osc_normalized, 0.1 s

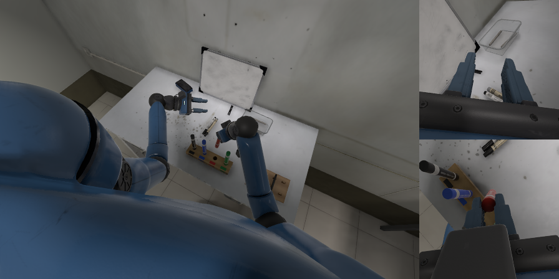R 467 132 951, 25 41 -88, 82 -58 -4, 19. L 586 271 952, 52 -79 -32, -82 -36 -44, 39. Base. Camera 90 27 1604, 45 19 -87, 40 -92 0

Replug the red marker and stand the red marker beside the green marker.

[-0.071, 0.006, -0.008, -0.068, 0.014, 0.039, 1.00, 0.001, 0.027, 0.000, 0.000, 0.000, 0.000, 0.18, 0.000, 0.000, 0.000]
